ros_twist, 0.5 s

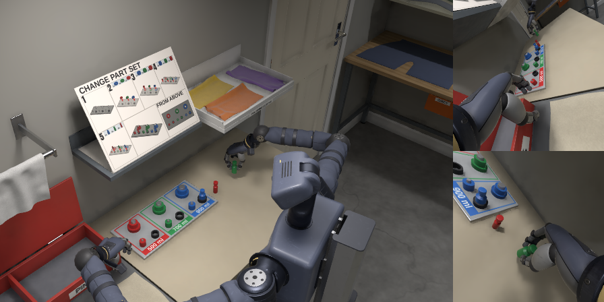R 502 -464 83, 0 0 -100, 98 21 0, 17, tips 15 29 124, 24 61 125, 6 61 126, -10 41 57, -22 41 52. L 573 213 117, 4 -25 -97, -15 95 -26, 50, tips 15 -14 124, 23 -79 125, 6 -80 125, -10 -40 66, -21 -39 59. Base. Camera -209 986 1431, 36 -70 -62, -87 -49 4

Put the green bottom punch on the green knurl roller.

right_twist: {linear: {x: -0.048, y: 0.187, z: 0.005}, angular: {x: 0.00, y: 0.00, z: 0.12}}
right_gripper: {position: 0.002}
right_thumb: {thumb_x: 0.000, thumb_y: 0.002, thumb_z: 0.000}
right_index: {index_x: 0.000, index_y: -0.002, index_z: 0.000}
right_middle: {middle_x: 0.000, middle_y: 0.000, middle_z: 0.000}
right_ring: {ring_x: -0.001, ring_y: 0.005, ring_z: -0.003}
right_little: {little_x: 0.000, little_y: 0.000, little_z: 0.000}
left_twist: {linear: {x: 0.000, y: 0.000, z: 0.000}, angular: {x: 0.00, y: 0.00, z: 0.00}}
left_gripper: {position: 0.050}
left_thumb: {thumb_x: 0.000, thumb_y: 0.000, thumb_z: 0.000}
left_index: {index_x: 0.000, index_y: 0.000, index_z: 0.000}
left_middle: {middle_x: 0.000, middle_y: 0.000, middle_z: 0.000}
left_ring: {ring_x: 0.000, ring_y: 0.000, ring_z: 0.000}
left_little: {little_x: 0.000, little_y: 0.000, little_z: 0.000}
cmd_vel: {linear: {x: 0.000, y: 0.000}, angular: {z: 0.000}}
